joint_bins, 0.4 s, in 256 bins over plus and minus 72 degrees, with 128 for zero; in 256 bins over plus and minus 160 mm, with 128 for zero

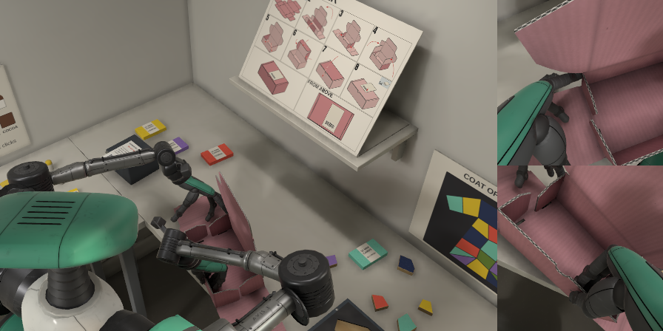R joints 101 19 -108 119 57 -91 124, 398 10 847, -9 4 -100, 93 -34 -9, 0, tips 16 39 124, 21 52 126, 4 50 123, -12 46 120, -27 49 109. L joints 74 47 -71 86 95 -64 14, 533 129 857, -44 -28 -86, -83 48 27, 96, tips -12 26 110, 56 -122 110, 4 -153 102, -13 -75 122, -38 -123 85. Torso joints 223. Base. Camera -201 -534 1972, 60 42 -68, 57 -82 0

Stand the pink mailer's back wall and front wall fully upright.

128 128 128 128 128 128 128 0 127 128 128 128 128 127 128 129 129 128 129 128 128 128 128 131 115 130 106 134 115 90 255 128 128 128 128 128 128 128 128 128 128 128 128 128 128 128 128 128 128 128
